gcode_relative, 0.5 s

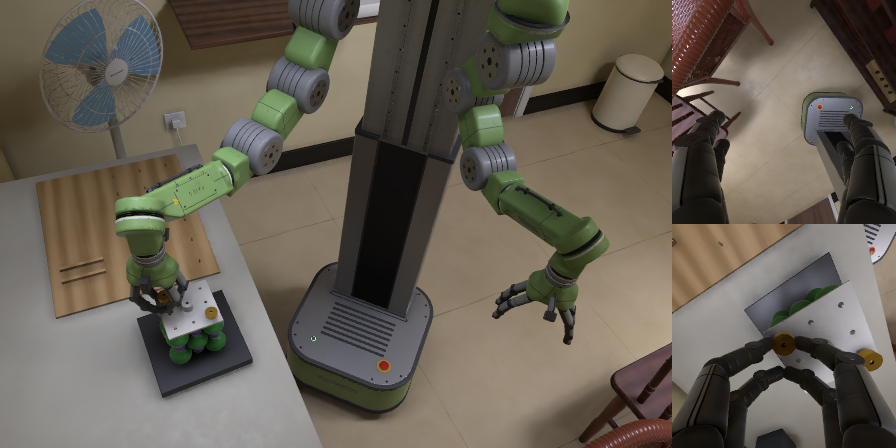R 612 -307 980, 0 1 -100, -31 95 1, 20, tips 18 -18 146, 18 18 146, -18 6 142, -18 -7 142. L 333 411 987, 0 0 -100, 0 -100 0, 126, tips 18 74 147, 18 -74 147, -18 -74 147, -18 74 147. Base. Camera 1144 196 1993, -65 -19 -74, -37 93 8

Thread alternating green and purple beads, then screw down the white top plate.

T1 G91 G1 X-4.1 Y-16.9 Z-0.5 A-0.2 B0.1 C-58.0 S5.1
T1 M100 (thumb) 0.0 -2.3 1.3
T1 M100 (index) 0.0 3.3 1.8
T1 M100 (middle) 0.0 2.3 1.9
T1 M100 (ring) 0.0 -2.5 1.1
